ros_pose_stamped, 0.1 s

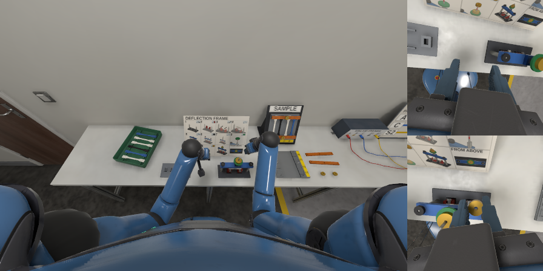R 495 -259 208, 31 7 -95, 25 -97 1, 25. L 435 2 237, 29 -19 -94, -3 -98 19, 50. Base. Head 0 54. Camera 104 -1 896, 59 0 -81, 0 -100 0
right_pose: {position: {x: 0.4953, y: -0.2593, z: 0.2077}, orientation: {x: -0.979, y: -0.126, z: -0.158, w: 0.018}}
right_gripper: {position: 0.0247}
left_pose: {position: {x: 0.4355, y: 0.0024, z: 0.2372}, orientation: {x: 0.984, y: -0.001, z: 0.149, w: 0.096}}
left_gripper: {position: 0.0503}
base: {forward: 0.0000, left: 0.0000, turn_left: 0.000}
head: {pan: 0.001, tilt: 0.942}

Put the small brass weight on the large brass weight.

right_pose: {position: {x: 0.4727, y: -0.2273, z: 0.2401}, orientation: {x: -0.974, y: -0.127, z: -0.188, w: 0.014}}
right_gripper: {position: 0.0001}
left_pose: {position: {x: 0.4302, y: 0.0559, z: 0.2359}, orientation: {x: 0.983, y: -0.001, z: 0.166, w: 0.078}}
base: {forward: 0.0000, left: 0.0001, turn_left: 0.000}
